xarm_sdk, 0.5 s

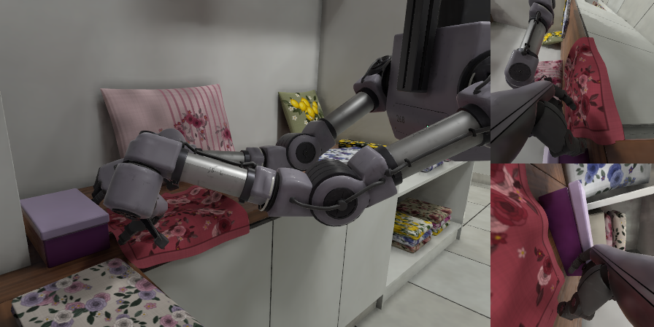R 798 -125 36, 47 -45 -76, 77 62 11, 36, tips 15 11 125, 24 81 126, 5 43 74, -11 40 66, -27 38 59. L 697 43 41, 51 -41 -75, 50 86 -12, 35, tips 15 -12 124, 24 -81 126, 5 -44 74, -11 -40 66, -27 -38 59. Base. Camera 548 729 376, -11 -96 -27, -99 11 1
right.set_servo_cartesian([797.6, -125.1, 36.3, 171.4, 39.8, 123.4])
right.set_gripper_position(316)
right.move_thumb(15.0, 11.2, 124.6)
right.move_index(23.5, 80.6, 125.8)
right.move_middle(5.0, 43.1, 74.4)
right.move_ring(-11.3, 40.1, 65.8)
right.move_little(-27.1, 37.9, 59.2)
left.set_servo_cartesian([697.0, 42.7, 41.1, -170.7, 40.2, 155.7])
left.set_gripper_position(314)
left.move_thumb(14.5, -11.7, 124.4)
left.move_index(23.5, -80.8, 126.0)
left.move_middle(5.0, -43.5, 74.2)
left.move_ring(-11.3, -40.3, 66.1)
left.move_little(-27.1, -37.8, 59.4)
base.move(0.0, 0.0, 0.0)

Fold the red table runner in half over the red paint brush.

right.set_servo_cartesian([807.4, -116.4, 17.7, 171.5, 39.7, 118.7])
right.move_thumb(14.9, 11.4, 124.6)
right.move_index(23.7, 80.7, 125.8)
right.move_middle(5.0, 43.1, 74.5)
right.move_ring(-11.3, 40.1, 65.7)
right.move_little(-27.2, 38.0, 58.5)
left.set_servo_cartesian([705.6, 46.6, 18.8, -170.5, 39.9, 155.2])
left.set_gripper_position(312)
left.move_thumb(14.7, -11.8, 124.4)
left.move_index(23.7, -80.8, 126.0)
left.move_middle(5.0, -43.5, 74.3)
left.move_ring(-11.4, -40.3, 66.2)
left.move_little(-27.2, -37.8, 58.7)
base.move(-0.1, 0.0, 0.0)
